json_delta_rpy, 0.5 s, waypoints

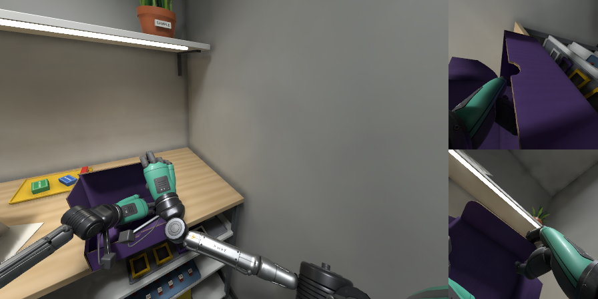R 648 -39 215, 98 12 -16, 15 5 99, 32, tips 15 24 124, 24 71 125, 6 70 125, -10 40 66, -21 39 59. L 657 18 16, 63 9 -77, -22 97 -7, 96, tips 13 11 122, 23 -100 126, 6 -106 125, -10 -40 66, -21 -39 60. Base. Head -26 17. Camera 148 -41 491, 81 -42 -41, -43 -90 6

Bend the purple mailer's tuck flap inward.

{"right": {"position": {"x": -6.5, "y": -1.2, "z": 7.7}, "rotation": {"roll": -1.1, "pitch": 8.7, "yaw": -0.7}, "grip": 0.30, "thumb": {"thumb_x": 0.2, "thumb_y": -0.1, "thumb_z": 0.0}, "index": {"index_x": 0.0, "index_y": -3.3, "index_z": -0.2}, "middle": {"middle_x": 1.0, "middle_y": -2.4, "middle_z": -0.2}, "ring": {"ring_x": 0.0, "ring_y": 0.0, "ring_z": 0.1}, "little": {"little_x": 0.2, "little_y": 0.0, "little_z": 0.1}}, "left": {"position": {"x": 0.8, "y": 1.4, "z": 4.1}, "rotation": {"roll": 0.6, "pitch": 1.0, "yaw": -0.7}, "grip": 0.96, "thumb": {"thumb_x": 5.1, "thumb_y": -2.4, "thumb_z": 0.6}, "index": {"index_x": 3.0, "index_y": 8.6, "index_z": 1.6}, "middle": {"middle_x": -0.1, "middle_y": 0.5, "middle_z": -0.1}, "ring": {"ring_x": -0.1, "ring_y": 0.0, "ring_z": -0.5}, "little": {"little_x": 0.8, "little_y": 0.2, "little_z": 0.0}}, "base": {"forward": -0.1, "left": 0.0, "turn_left": 0.0}}
